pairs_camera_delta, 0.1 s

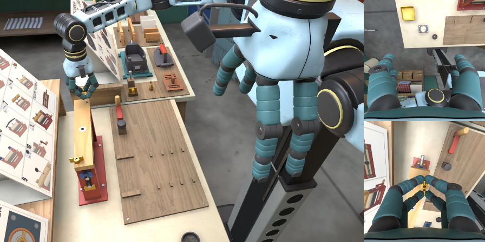R -320 -95 921, -7 71 70, 87 -29 39, 0, tips 19 -7 130, 19 8 130, -19 8 131, -19 -8 131. L 81 -1 323, -7 72 69, -22 -69 69, 112, tips 19 66 131, 19 -66 131, -19 -66 131, -19 66 131. Base. Camera 1636, 7 -72 -69

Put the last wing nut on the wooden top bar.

R: position x=-1 y=+3 z=+4 rotation rx=+0.0 ry=-0.2 rz=+0.3 thumb thumb_x=+0 thumb_y=+10 thumb_z=-5 index index_x=+0 index_y=-17 index_z=-9 middle middle_x=+0 middle_y=-19 middle_z=-10 ring ring_x=+0 ring_y=+19 ring_z=-10 | L: rotation rx=+0.1 ry=+0.0 rz=+0.0 | base forward=+0 left=+0 turn_left=+0.0
